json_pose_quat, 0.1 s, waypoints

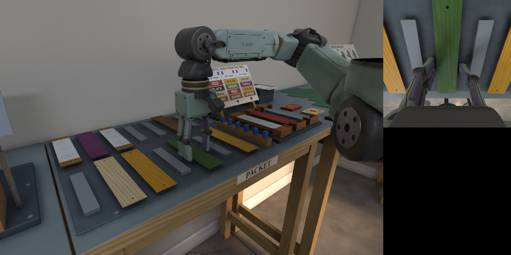R 541 142 16, 0 0 -100, 1 -100 0, 52. Base. Camera 151 440 260, 75 -55 -36, -59 -80 -1
{"arm": {"position": [0.541, 0.142, 0.016], "rotation": [0.000, -1.000, -0.005, 0.000], "gripper": 0.052}, "base": [0.000, 0.000, 0.000]}

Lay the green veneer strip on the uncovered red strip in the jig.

{"arm": {"rotation": [0.001, -1.000, -0.009, -0.001], "gripper": 0.039}, "base": [0.000, -0.001, 0.000]}
